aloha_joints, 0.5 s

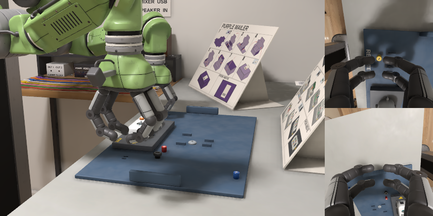R joints 16 -23 80 55 122 146 -65, 459 -306 110, 1 0 -100, -99 17 -1, 17, tips 19 -17 131, 18 17 130, -18 17 130, -18 -17 130. L joints -2 -47 67 82 133 130 -43, 358 186 19, 0 0 -100, 100 3 0, 15, tips 19 15 131, 18 -16 130, -18 -15 131, -18 15 130. Torso joints 710. Base. Camera 692 -898 331, -27 93 -25, 96 28 -1
[-0.038, -0.812, 1.174, 1.440, 2.328, 2.262, -0.746, 0.12, 0.019, 0.015, 0.131, 0.018, -0.016, 0.130, -0.018, -0.015, 0.131, -0.018, 0.015, 0.130, 0.281, -0.402, 1.403, 0.955, 2.126, 2.544, -1.126, 0.14, 0.019, -0.017, 0.131, 0.018, 0.017, 0.130, -0.018, 0.017, 0.130, -0.018, -0.017, 0.130, 0.710, 0.000, 0.000, 0.000]

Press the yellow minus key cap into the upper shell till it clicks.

[-0.038, -0.809, 1.164, 1.441, 2.336, 2.251, -0.739, 0.07, 0.019, 0.010, 0.131, 0.018, -0.011, 0.130, -0.018, -0.010, 0.131, -0.018, 0.010, 0.130, 0.281, -0.402, 1.403, 0.955, 2.126, 2.544, -1.126, 0.14, 0.019, -0.017, 0.130, 0.018, 0.017, 0.130, -0.018, 0.017, 0.131, -0.018, -0.017, 0.130, 0.710, 0.000, 0.000, 0.000]
